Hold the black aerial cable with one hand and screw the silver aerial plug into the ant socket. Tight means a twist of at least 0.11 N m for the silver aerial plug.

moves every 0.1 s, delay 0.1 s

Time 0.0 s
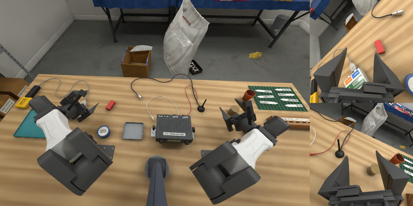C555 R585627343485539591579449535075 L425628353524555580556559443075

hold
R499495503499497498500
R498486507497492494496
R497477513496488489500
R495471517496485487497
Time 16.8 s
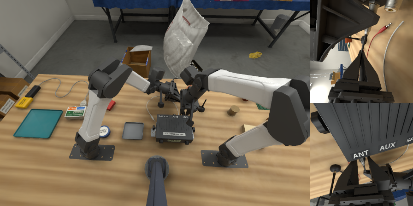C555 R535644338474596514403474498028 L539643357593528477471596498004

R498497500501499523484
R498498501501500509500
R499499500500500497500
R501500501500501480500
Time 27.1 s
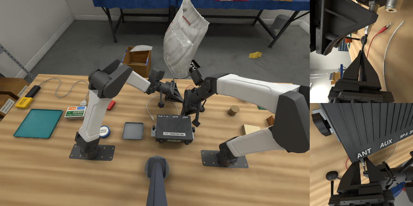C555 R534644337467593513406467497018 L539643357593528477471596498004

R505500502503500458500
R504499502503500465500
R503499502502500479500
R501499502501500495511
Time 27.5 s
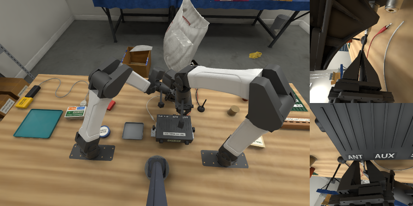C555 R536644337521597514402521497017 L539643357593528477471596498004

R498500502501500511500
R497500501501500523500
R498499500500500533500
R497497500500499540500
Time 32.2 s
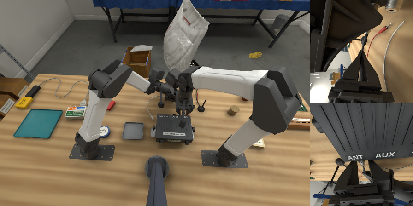C555 R536644337502599514400503497028 L539643357593528477471596498004

R495497500500498542500
R497497499501498533500
R498497499501499522484
R499498500500500509500
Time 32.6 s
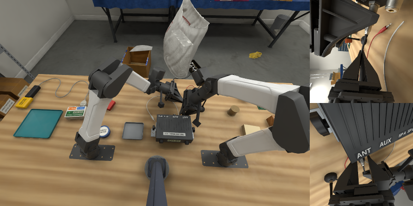C555 R534644337452587513412452497028 L539643357593528477471596498004

R498499501500500497500
R500500501500500480500
R502501501501501464493
R503501502501501455504
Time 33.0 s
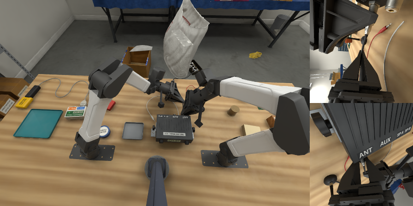C555 R534644337454588513411454497018 L539643357593528477471596498004

R504500502502501454500
R504500502503500459500
R503499502503500465500
R502499502
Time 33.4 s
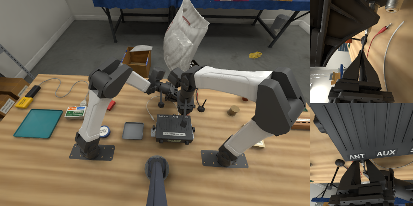C555 R536644337511598514401511497018 L539643357593528477471596498004

R501499502502500496511
R498499502502500512500
R497500501501499523500
R497499501500500533500
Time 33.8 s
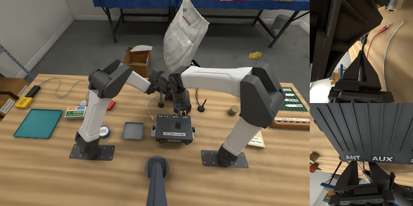C555 R536644337522596515403522497029 L539643357593528477471596498004

R496498501500499539500
R496497500500499542500
R496497499500498542500
R496497499500498533500
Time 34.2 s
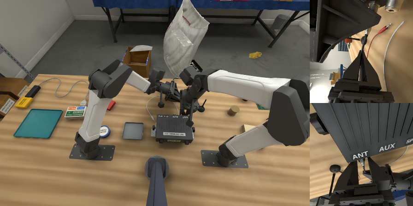C555 R535644337474596514403474498029 L539643357593528477471596498004

R497497499501499523484
R499498500500500509500
R498499500500500497500
R501500501500501480500
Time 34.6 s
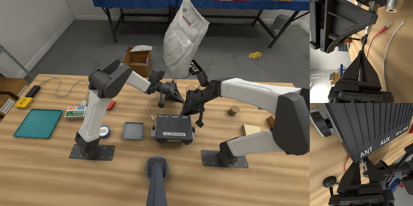C555 R534644337446583513416445497018 L539643357593528477471596498004

R502501501500501464493
R504501501501501455504
R505500501502500454500
R504499501503500457500
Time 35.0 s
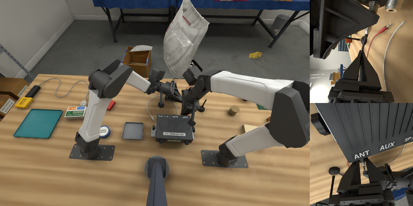C555 R535644337482597513402482497017 L539643357593528477471596498004

R503498501502500464500
R502498501502500480500
R501498502501500497511
R498499502501500512500
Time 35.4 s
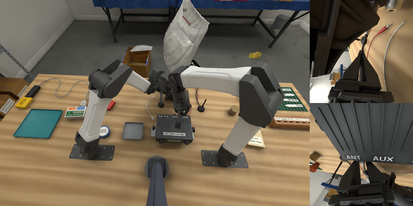C555 R537644337527595514404528497017 L539643357593528477471596498004

R497500500501500524500
R498499499500500533500
R497498500500499539500
R495497500500498543500
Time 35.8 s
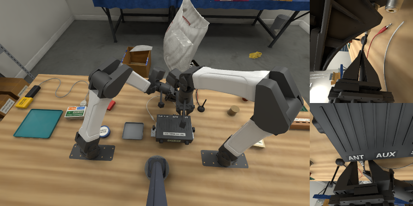C555 R536644337502599514400502498029 L539643357593528477471596498004

R495497500500498541500
R496497499500499533500
R498497499501499523484
R499498500501500509500
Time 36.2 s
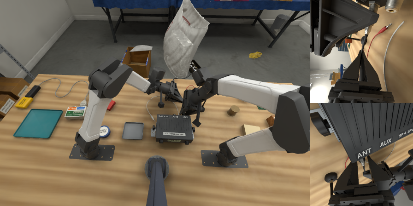C555 R534644337452587513412452497029 L539643357593528477471596498004

R499500501500500496500
R500500502500500479500
R502501502501500464500
R503501502502501456493
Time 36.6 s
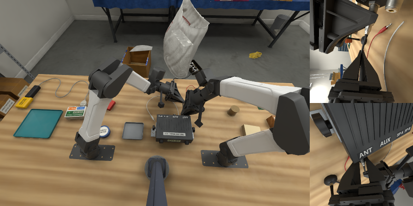C555 R534644337455588512411455497018 L539643357593528477471596498004

R504500502503500454504
R504499503503500457500
R503499503503500465500
R502498502503500480500
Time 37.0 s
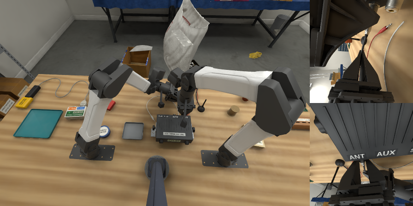C555 R536644337511598514401512497017 L539643357593528477471596498004

R501499502502500496511
R498499503501500512500
R496500502501499524500
R498498501500500533500
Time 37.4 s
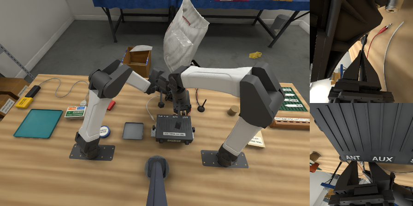C555 R536644337522597514403523497028 L539643357593528477471596498004

R497498500500499539500
R496498500500499542500
R496497499500498541500
R497497499500499533500
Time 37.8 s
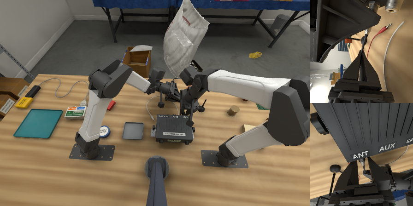C555 R535644337474596514403474498028 L539643357593528477471596498004

R498497499501499523484
R498498500501500510500
R499499500500500497500
R501500501500500479500
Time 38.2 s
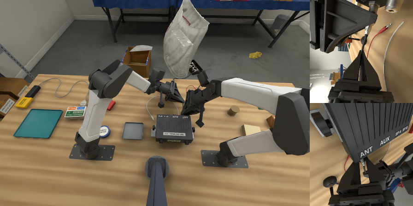C555 R534644337445583513416445497018 L539643357593528477471596498004

R502501502501500463500
R504501502502501455493
R504500502503501454504
R504500502503500458500
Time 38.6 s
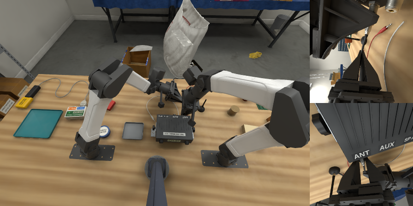C555 R535644337482598513402482497017 L539643357593528477471596498004

R503499503502500465500
R502499503502500477500
hold
hold
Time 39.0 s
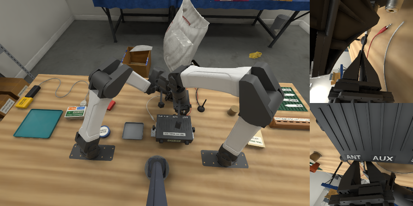C555 R537644337528595514404529497017 L539643357593528477471596498004

hold
R499499504503500500500
R499499504504500502511
R498499503502500513500
R498499502501500525500
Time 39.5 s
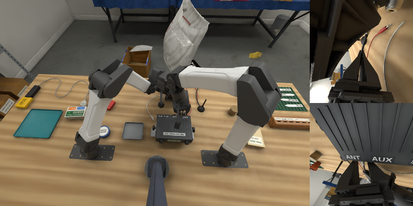C555 R536644337527595515404528497028 L539643357593528477471596498004

R498498501500500536500
R497498501500499540500
R496498500500498542500
R496498499500498541500
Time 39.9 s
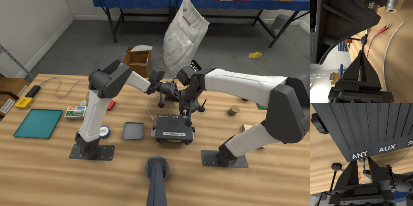C555 R535644337481597514402481498028 L539643357593528477471596498004

R497497499500499533500
R497497499501499522484
R498497501501499509500
R499499500500500497500
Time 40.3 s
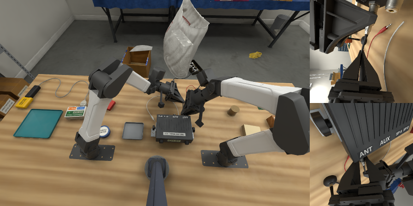C555 R534644337446583513416446497018 L539643357593528477471596498004

R501500501500500480500
R503501501501500464493
R504501501501500455504
R505500501502500454500
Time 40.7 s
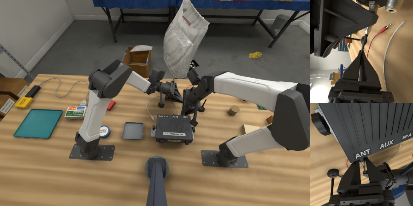C555 R535644337474596513403474497017 L539643357593528477471596498004

R505499502503500458500
R504499502503500464500
R503499502502500479500
R501499502501500495511
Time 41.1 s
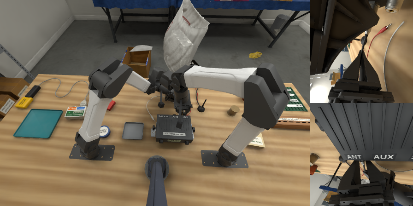C555 R536644337525596514403526497017 L539643357593528477471596498004

R498500502501499512500
R497500501501499523500
R498498500500500533500
R497497500500500539500
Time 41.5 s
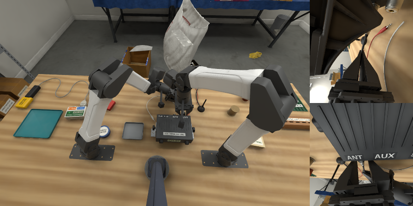C555 R536644337508599514400509497028 L539643357593528477471596498004

R496497500500499543500
R496497499500498542500
R497497500501498533500
R498497500501499522484
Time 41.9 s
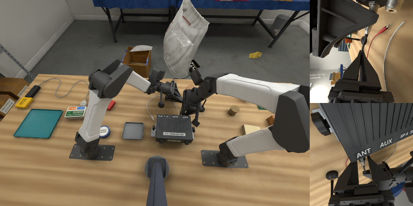C555 R534644337455589513411455497028 L539643357593528477471596498004

R499498500500500509500
R499500500500500497500
R500501500500500480500
R503501500501501464500
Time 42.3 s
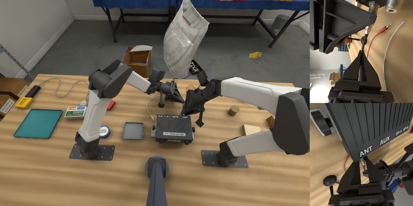C555 R534644337449585513414449497018 L539643357593528477471596498004

R504502501501501455493
R505501501502500454504
R505501501502500457500
R504500501502500464500
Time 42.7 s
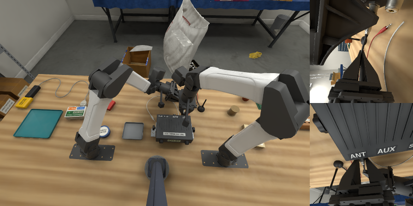C555 R536644337504599514400504497017 L539643357593528477471596498004

R503500501
R502500501501500496511
R499501501501500511500
R498501500500499523500
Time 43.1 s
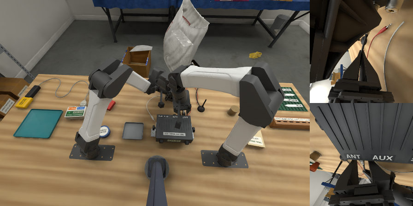C555 R536644337525596515403525497028 L539643357593528477471596498004

R498498500500500533500
R497497500500499540500
R495497500500499543500
R495498500500498541500
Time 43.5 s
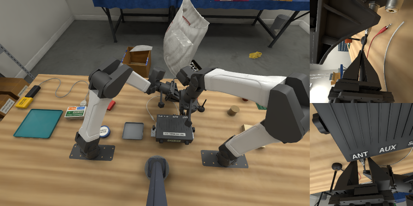C555 R535644337481597514402481497028 L539643357593528477471596498004

R496497500501499533500
R498497499501499523484
R499497499500500510500
R499499500500500497500
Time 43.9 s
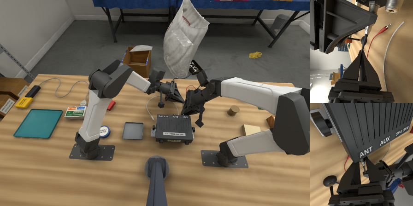C555 R534644337446583513416445497018 L539643357593528477471596498004

R501500500500500479500
R504501501501500463493
R505501501501501455504
R506501501502500454500
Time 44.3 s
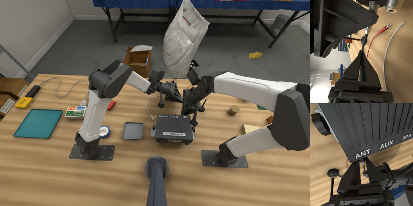C555 R535644337474596513403475497017 L539643357593528477471596498004

R505500501503500457500
R504500502503500464500
R503499502502500479500
R502499502501500495511
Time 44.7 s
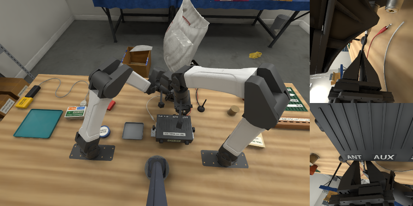C555 R536644337525596515403526497017 L539643357593528477471596498004

R499500502501499511500
R498500501500499523500
R498499500500500534500
R497498500500500540500
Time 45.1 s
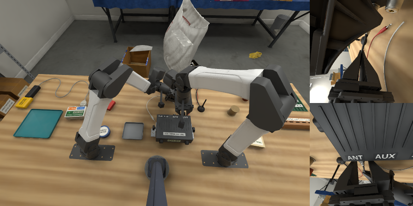C555 R536644337508599514400508497028 L539643357593528477471596498004

R495497500500499542500
R495497500500498541500
R496497499501498534500
R498497499501499523484
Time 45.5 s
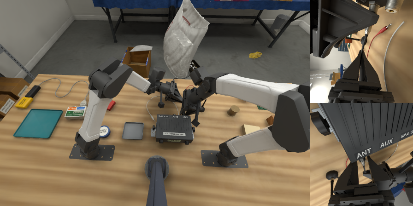C555 R534644337456589513410456497028 L539643357593528477471596498004

R499497500500500509500
R499499501500500496500
R501500501500501479500
R503501501501501464500
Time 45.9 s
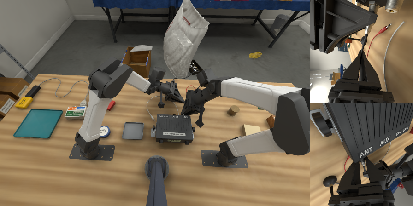C555 R534644337450585513414449497018 L539643357593528477471596498004

R504501502501501455493
R505500502502500454504
R505500502503500457500
R504499502503500464500
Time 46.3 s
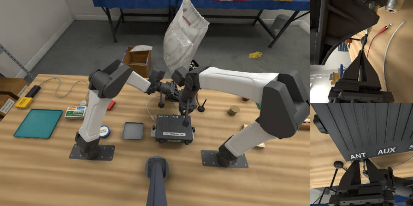C555 R536644337504599513400505497017 L539643357593528477471596498004

R502499503503500477500
hold
hold
hold
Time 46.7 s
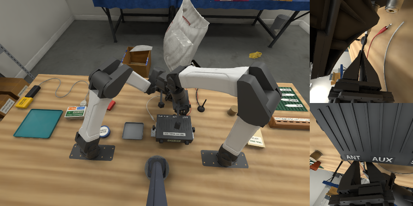C555 R536644336529595515405530497017 L539643357593528477471596498004

hold
R498500505
R497500506503500502511
R497500505502500513500
R498500502500500525500
R499498499499500535500
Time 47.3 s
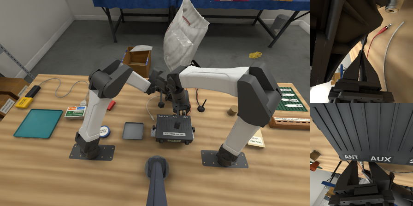C555 R535644337523596515403524497028 L539643357593528477471596498004

R498497499500499541500
R496497499500499542500
R496497499500499541500
R496497499501499533500
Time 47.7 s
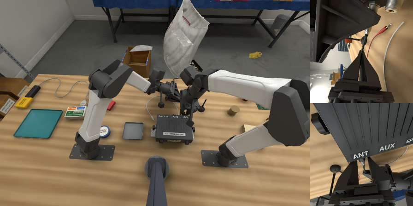C555 R535644337474596514403474498028 L539643357593528477471596498004

R498497499501499523484
R499498500500499510500
R498499500500499498500
R500500501500500480500
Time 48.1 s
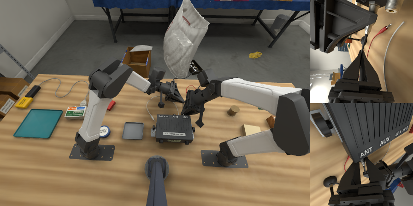C555 R534644337446583513416446497018 L539643357593528477471596498004

R502501501501500464493
R504501502501500455504
R504501502502500453500
R504500502503500457500
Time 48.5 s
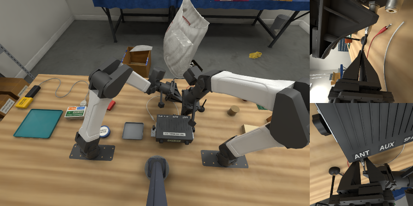C555 R535644337482597513402482497017 L539643357593528477471596498004

R503500502503500465500
R502499502502500480500
R501499502502500496511
R498500502502500512500
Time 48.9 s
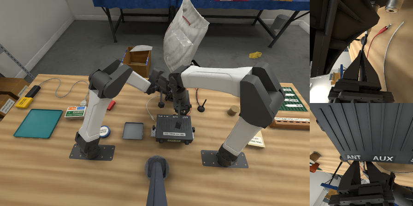C555 R537644337527595514404527497017 L539643357593528477471596498004

R497500501501500523500
R497499501500500533500
R496498500500499539500
R496497500500499542500
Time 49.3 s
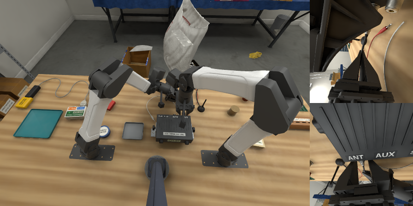C555 R535644337501599514400502498029 L539643357593528477471596498004

R496497499500498542500
R497497500501498534500
R498497499501499523484
R499498500500500509500
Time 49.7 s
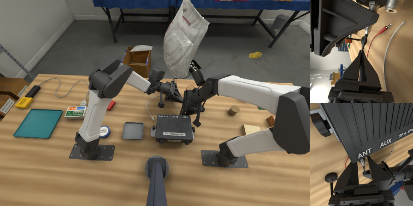C555 R534644337452587513412452497029 L539643357593528477471596498004

R499500500499500496500
R501500501500500479500
R502501501501500464500
R504501501502500455494
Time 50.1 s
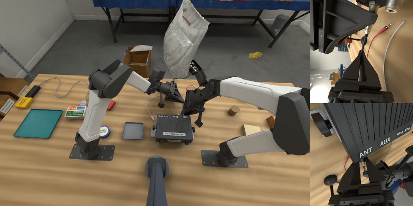C555 R534644337454588513411454497018 L539643357593528477471596498004

R504501501502501453500
R504500502502501458500
R503500502502500465500
R502499502502500480500
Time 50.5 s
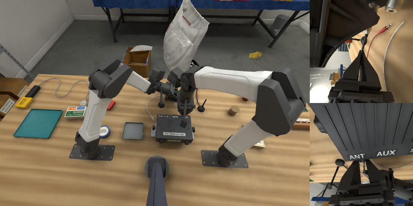C555 R536644337511598514401512497017 L539643357593528476471596498004

R501499502502500496511
R498500502502500512500
R497500501501500524500
R498498501500500533500
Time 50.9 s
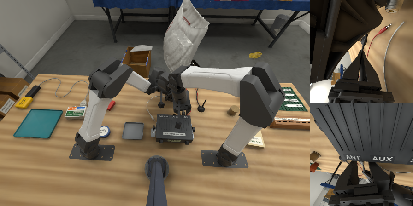C555 R536644337522596515403523497028 L539643357593528476471596498004

R497497501500499539500
R495498500500499542500
R496497499500499542500
R497497499500498533500
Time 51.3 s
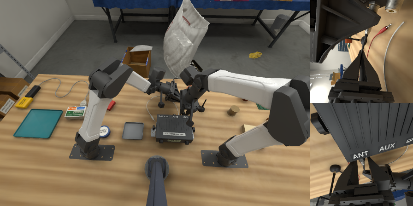C555 R535644337474595514404474498028 L539643357593528476471596498004

R498496499501498522484
R499498500501500509500
R499499500500500497500
R500500501500501480500
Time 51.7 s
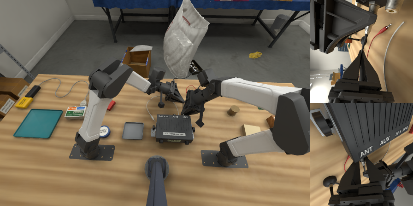C555 R534644337446583513416446497018 L539643357593528476471596498004

R502501501501501463500
R504501501501501455494
R505501501502501454500
R504500501502500458500
